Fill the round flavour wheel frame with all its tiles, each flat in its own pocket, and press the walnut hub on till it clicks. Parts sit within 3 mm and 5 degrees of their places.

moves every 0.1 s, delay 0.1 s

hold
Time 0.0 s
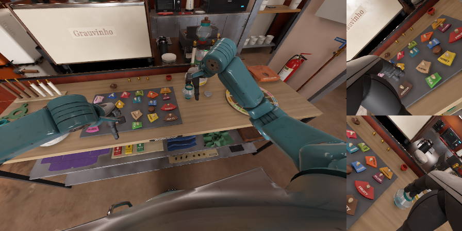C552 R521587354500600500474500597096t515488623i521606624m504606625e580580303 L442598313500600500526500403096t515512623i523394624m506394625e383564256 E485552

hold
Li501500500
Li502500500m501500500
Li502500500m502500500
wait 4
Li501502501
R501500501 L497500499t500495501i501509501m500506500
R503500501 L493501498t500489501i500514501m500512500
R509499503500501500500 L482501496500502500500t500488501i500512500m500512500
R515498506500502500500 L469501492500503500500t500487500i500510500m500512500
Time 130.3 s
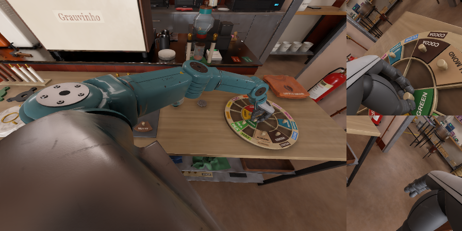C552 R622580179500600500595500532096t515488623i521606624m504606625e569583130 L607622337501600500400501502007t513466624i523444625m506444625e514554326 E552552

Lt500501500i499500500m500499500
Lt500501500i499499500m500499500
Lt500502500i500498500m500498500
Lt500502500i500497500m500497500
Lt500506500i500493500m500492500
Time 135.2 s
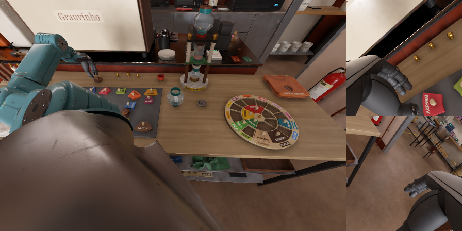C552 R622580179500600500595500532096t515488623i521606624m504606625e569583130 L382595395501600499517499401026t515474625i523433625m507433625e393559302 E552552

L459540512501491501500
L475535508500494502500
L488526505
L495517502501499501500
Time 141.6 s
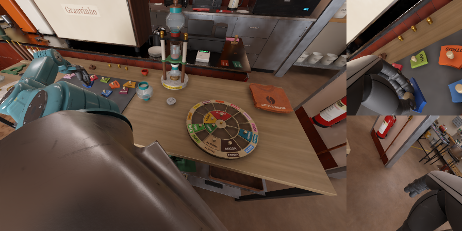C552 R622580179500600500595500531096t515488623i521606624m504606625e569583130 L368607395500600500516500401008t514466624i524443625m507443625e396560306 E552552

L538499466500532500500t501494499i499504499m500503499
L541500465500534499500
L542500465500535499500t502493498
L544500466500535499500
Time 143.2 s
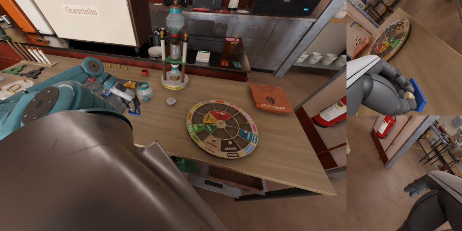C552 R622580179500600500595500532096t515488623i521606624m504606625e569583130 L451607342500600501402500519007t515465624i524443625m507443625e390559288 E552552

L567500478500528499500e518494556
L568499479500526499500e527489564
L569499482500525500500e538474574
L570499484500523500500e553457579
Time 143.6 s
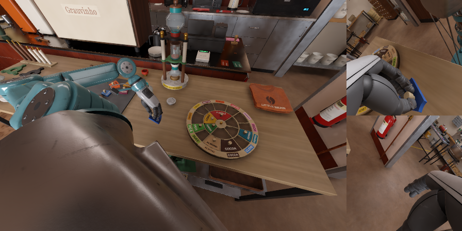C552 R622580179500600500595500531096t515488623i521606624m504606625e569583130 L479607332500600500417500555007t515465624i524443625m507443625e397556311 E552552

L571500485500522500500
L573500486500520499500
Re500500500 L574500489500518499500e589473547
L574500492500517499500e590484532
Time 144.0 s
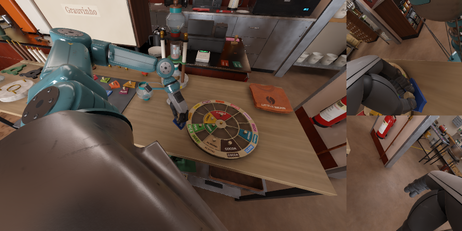C552 R622580179500600500595500531096t515488623i521606624m504606625e569583130 L508607326500600501438499578007t515465624i524443625m507443625e424538341 E552552

L575500493500515499500e589491519
L575499495500513499500e586497508
L575500497500512499500e583503498
L574502499500510499500e579508489
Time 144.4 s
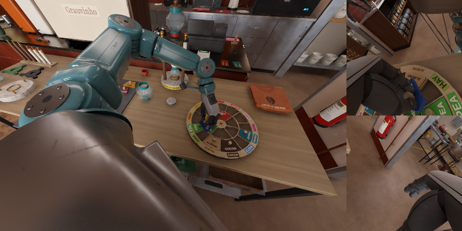C552 R622580179500600500595500531096t515488623i521606624m504606625e569583130 L539607324500600500456500590007t515465624i524443625m507443625e462533351 E552552

L567506501500508499500e570513483
L557512501501506499500e561517479
L541516501501504499500e544517480
L526517501
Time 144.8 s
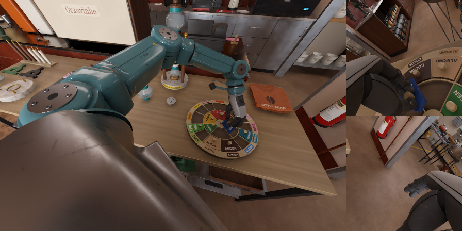C552 R621580179500600500595500531096t515488623i521606624m504606625e569583130 L565610324500600500467500594007t515465624i524443625m507443625e492538344 E552552

L513515501
L505511501
hold
L500502500t501494498i499505498m499503498
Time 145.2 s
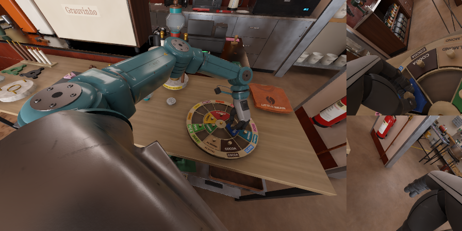C552 R622580179500600500595500532096t515488623i521606624m504606625e569583130 L570616324500600500468500595007t515465624i524443625m507443625e500544340 E552552

hold
hold
L500502501500497500500
L501504502500494500500
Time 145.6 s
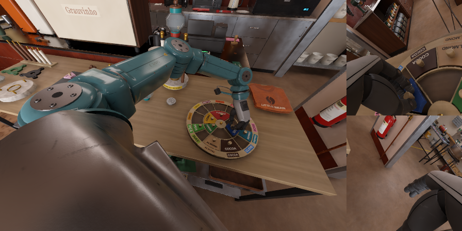C552 R622580179500600500595500532096t515488623i521606624m504606625e569583130 L571616324501600500467500594007t515466624i524443625m506444624e500544340 E552552

L501506501500495500500
L500507501
L500507500
L500506500
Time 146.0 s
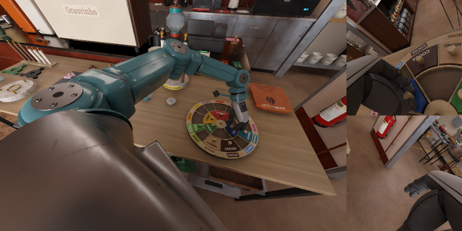C552 R622580179500600500595500532096t515488623i521606624m504606625e569583130 L571619325500600500462500593007t515466624i524443625m506444624e499546340 E552552

L500506500
L500506500
L500504500
L500502500
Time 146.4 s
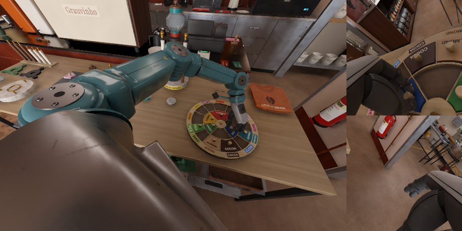C552 R622580179500600500595500532096t515488623i521606624m504606625e569583130 L571621325500600500462500593007t515466624i524443625m506444624e500547340 E552552

hold
hold
Lt500495499i499503499m500501500
Lt500498500i500501500
Lt500501500i500499500m500499500
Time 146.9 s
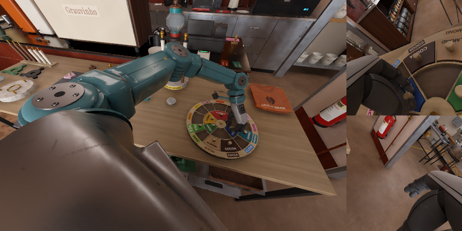C552 R622580179500600500595500532096t515488623i521606624m504606625e569583130 L571622325501600500462500593007t515466624i524443625m506444624e500548340 E552552

Lt500501500i500499500m500499500
Lt500502500i500498500m500498500
Lt500502500i500497500m500497500
Lt500505500i500493500m500492500
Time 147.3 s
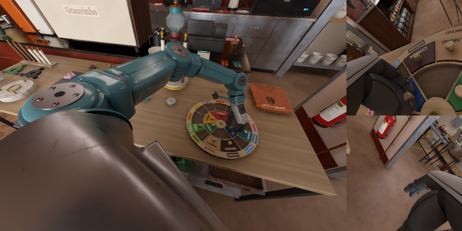C552 R622580179500600500595500532096t515488623i521606624m504606625e569583130 L571622325501600500462500593011t515468624i524442625m506443625e500548340 E552552

Lt500505500i500493500m500492500
Li500494500
Lm500497500
hold
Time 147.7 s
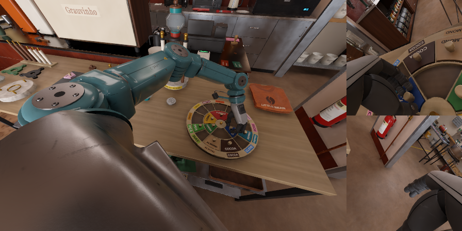C552 R622580179500600500595500532096t515488623i521606624m504606625e569583130 L571622325501600500462500593023t515473624i524434625m506434625e500548340 E552552

hold
Lm500499501
L500499500
L500498500
L500495500
L500492500
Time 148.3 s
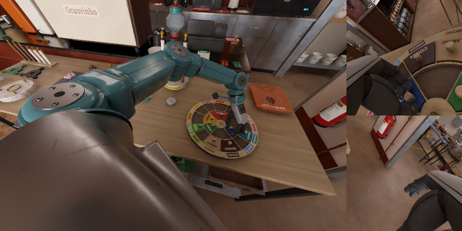C552 R622580179500600500595500532096t515488623i521606624m504606625e569583130 L571621325501600500462500593026t515473624i524433625m506432626e500547340 E552552

L498486500
L493481501e491484507
L481479502500499501500
L467480502500498501500
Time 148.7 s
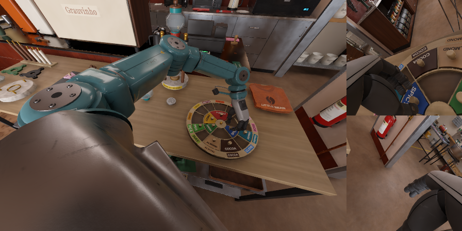C552 R622580179500600500595500532096t515488623i521606624m504606625e569583130 L568615325501600501462500593026t515473624i524433625m506432626e497543341 E552552

L450485504500498500500
L437492506499498500500e436487519
L429497508499497500500e431489513
L426499508499497501500
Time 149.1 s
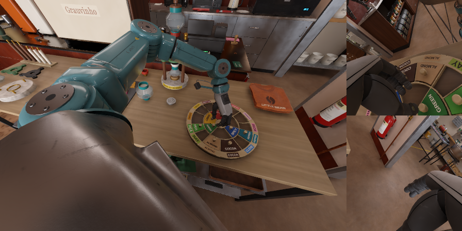C552 R621580179500600500595500532096t515488623i521606624m504606625e569583130 L546609327501600500459500591026t515473624i524433625m506432626e477536349 E552552

L425499509500497501500
L425501510500497501500
L426501511499497501500
L425501512499498501500
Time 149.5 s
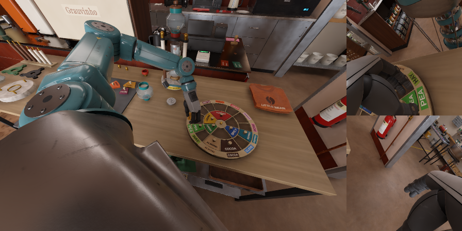C552 R622581179500600500595500532096t515488623i521606624m504606625e569584130 L515609331501600501454500589026t515473624i524433625m506432626e444536349 E552552

L425501513500498501500
L425501514500497501500e436516458
L425501515500497501500e444519454
L426501516500497501500
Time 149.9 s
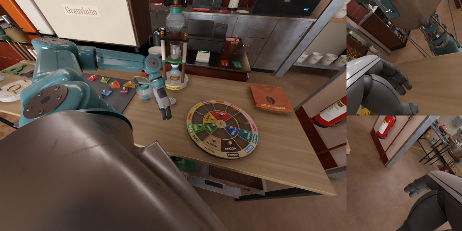C552 R622580179500600500595500532096t515488623i521606624m504606625e569583130 L483609336501600500450500587026t515473624i524433625m506432626e415541335 E552552

L426501517500497501500
L425501518500497502500
L425500519500497502500e479506466
L425500519500497501500e486505475
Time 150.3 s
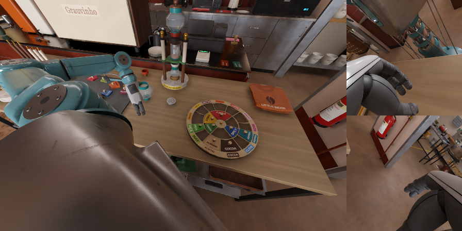C552 R622580179500600500595500532096t515488623i521606624m504606625e569583130 L452609343501600500446500584026t515473624i524433625m506432626e398546316 E552552

L425500520500498501500e491500483
L427501520500498502500e496493493
L434505519500497501500e500488504
L444509517
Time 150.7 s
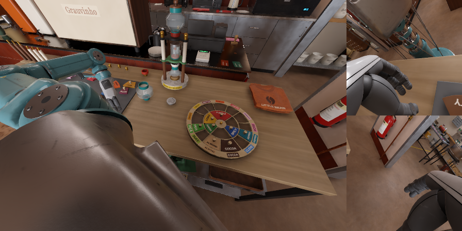C552 R622580179500600500595500532096t515488623i521606624m504606625e569583130 L422609351501600500443500582026t515473624i524433625m506432626e393547308 E552552

L459512513500499501500
L473514509500499502500
L486512505
L495509503
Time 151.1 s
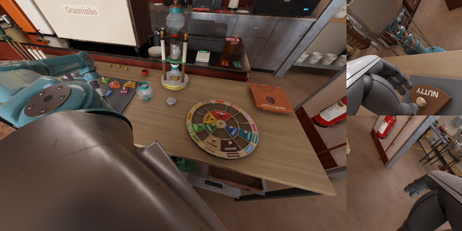C552 R622580179500600500595500532096t515488623i521606624m504606625e569583130 L407615355501600500441501581026t515473624i524433625m506432626e395545311 E552552

hold
hold
L500500500
hold
L500501500t501497500i500502500m500503500
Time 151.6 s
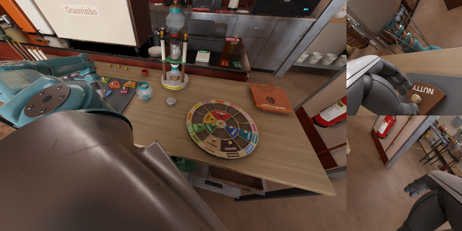C552 R622580179500600500595500532096t515488623i521606624m504606625e569583130 L406617356500600500441500581026t515473624i524433625m506432626e396546313 E552552

L500506499t501495500i500508500m500509500
L500511498t500495500i500510500m500506500
L499514498t500496500i500505500m500506499
L499513499t500496500i500504500m500504500
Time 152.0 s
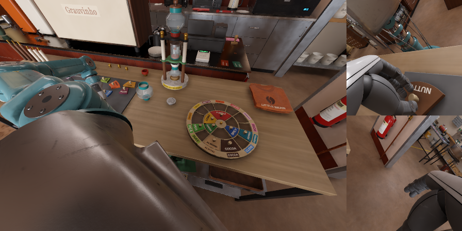C552 R622580179500600500595500532096t515488623i521606624m504606625e569583130 L406620355500600500441500581014t515469624i524441625m506439626e396546313 E552552

L500508500t500496500
Lt500499500i499501500m500501500
Lt500496498i499502499m500502498
Lt501493498i499503499m500503498
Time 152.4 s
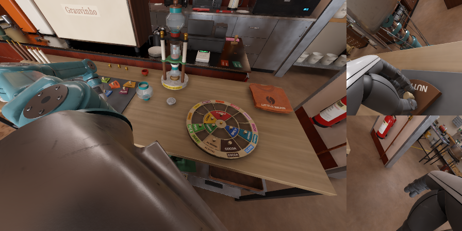C552 R622580179500600500595500532096t515488623i521606624m504606625e569583130 L406622355500600500441500581010t515466625i524442626m506442626e396547314 E552552

Lt501493498
Lt501493498i499504499m500503499
L500499499
L500495500t500494498
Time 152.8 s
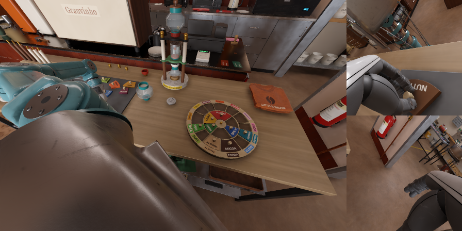C552 R622580179500600500595500532096t515488623i521606624m504606625e569583130 L406622355500600500441500581008t515465624i524442625m506443625e396547314 E552552

L501490500
L505484499
L512478497
L526476494
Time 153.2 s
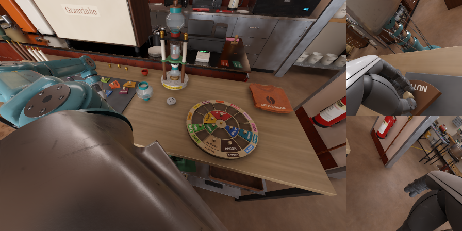C552 R622580179500600500595500532096t515488623i521606624m504606625e569583130 L408617355500600500441500581008t515465624i524442625m506443625e395546312 E552552

L540477491
L555481488
L566487486e501501502
L572494484e505504509
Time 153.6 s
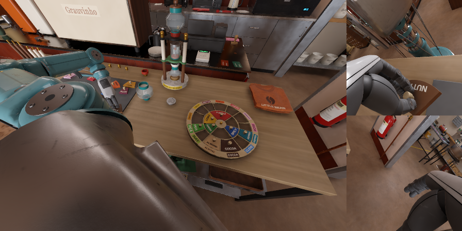C552 R622580179500600500595500531096t515488623i521606624m504606625e569583130 L427608350499600501441499581008t515465624i524442625m506443625e393544309 E552552

L573498484e509503516
L574500484
L575500484
L574500484
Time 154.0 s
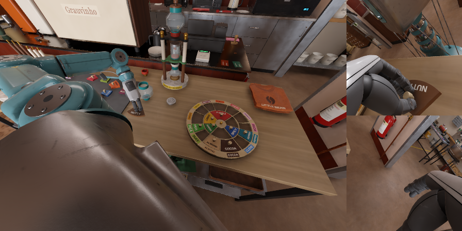C552 R622580179500600500595500531096t515488623i521606624m504606625e569583130 L457607344499600500441499581008t515465624i523442625m506443625e397544315 E552552

L574500484
L574501483
L575501483
L575500484500499499500
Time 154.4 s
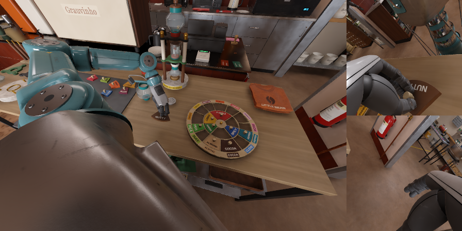C552 R622580179500600500595500531096t515488623i521606624m504606625e569583130 L489607336499600500441499581008t515465624i523442625m506443625e411541332 E552552

L574500485e562490535
L574500485
L575500485
L575501484
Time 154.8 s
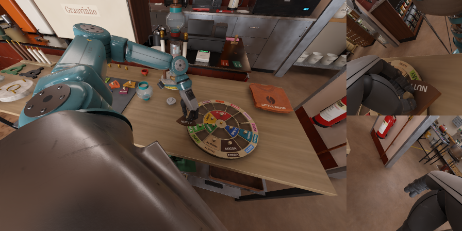C552 R621580179500600500595500531096t515488623i521606624m504606625e569583130 L519607329499600500441499581008t515465624i523442625m506443625e437537347 E552552

L573503485e573498506
L567507486e566501500
L558513488e557506495
L542518492e542510493
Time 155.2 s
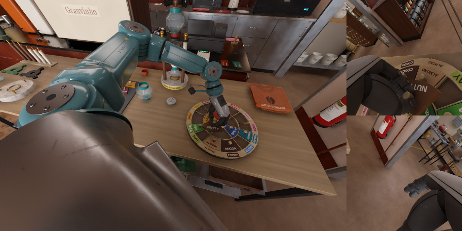C552 R621580179500600500595500531096t515488623i521606624m504606625e569583130 L548609323499600500441500581008t515465624i523442625m506443625e468536351 E552552

L527517496
L513515499
L505511500
L501506501
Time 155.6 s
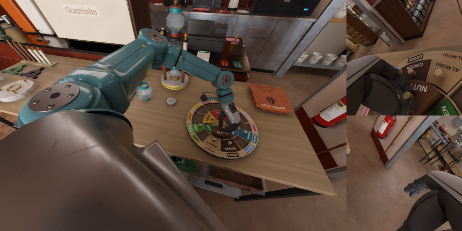C552 R622580179500600500595500531096t515488623i521606624m504606625e569583130 L558616321499600500441500580008t515465624i523442625m506443625e481541348 E552552

hold
hold
hold
L501501500500499499500
L501502500500498499500
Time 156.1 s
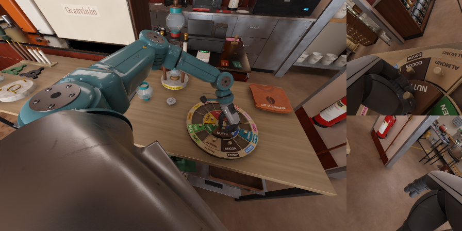C552 R622580179500600500595500532096t515488623i521606624m504606625e569583130 L558617321500600500441500580008t515465624i523442625m506443625e481542348 E552552

L500504500500498500500
L500505500
L500506500
L500505500
